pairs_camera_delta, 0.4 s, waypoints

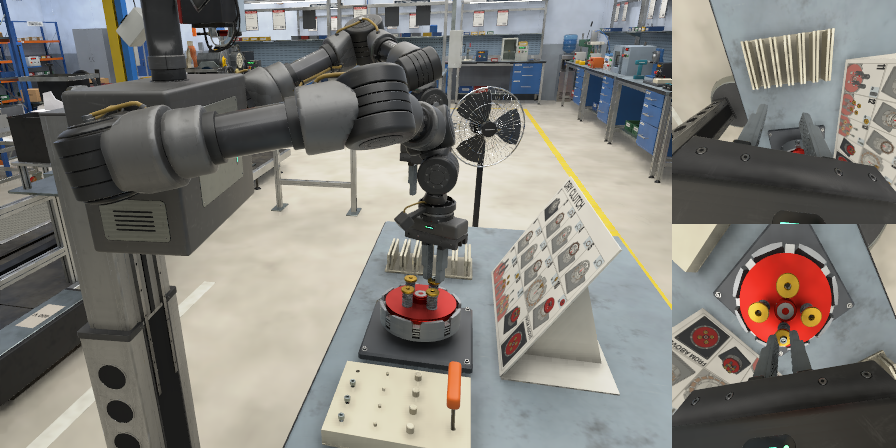R 194 99 970, 3 93 35, -75 -22 63, 17. L 211 -78 1178, 2 93 36, 83 18 -53, 46. Base. Camera 575, -2 -93 -36

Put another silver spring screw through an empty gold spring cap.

R: position x=+0 y=-4 z=-2 | L: position x=+0 y=+0 z=+0 | base forward=+0 left=+0 turn_left=+0.0
